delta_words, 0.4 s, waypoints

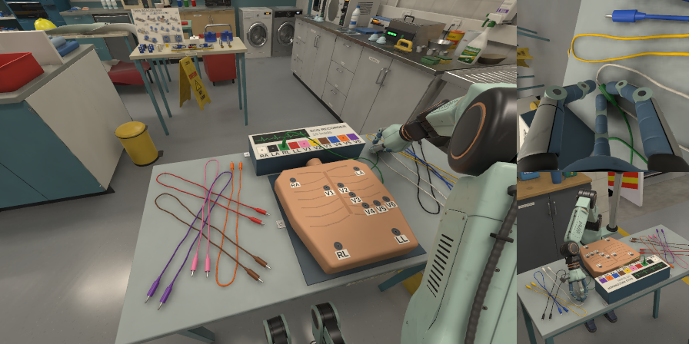R 459 466 589, -4 82 57, 5 57 -82, 16, tips 0 -21 147, 12 7 146, -13 4 145. Base. Head -13 46. Camera 484, 0 72 70, 100 0 0

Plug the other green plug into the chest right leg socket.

R up 21 near 9 tipaway 2 cw 1 open 4t500501500i503502500m497504500 B500500500 E500500
